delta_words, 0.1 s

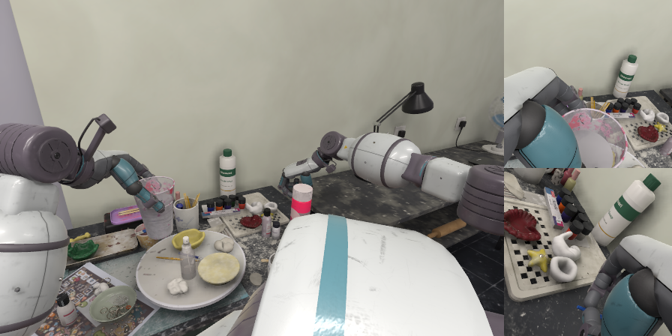R 162 499 902, -4 100 9, -94 -6 34, 0, tips 24 46 133, 28 65 136, 9 55 81. L -211 298 540, 59 77 26, 40 0 -92, 72, tips 21 -8 153, 30 -101 155, 6 -100 155. Camera 551, 1 39 92, 100 -2 0

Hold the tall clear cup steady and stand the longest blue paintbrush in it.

R up 5 tipaway 0t500503499i501496498m500500500 L up 1 close 15t501491500i500505499m500503499
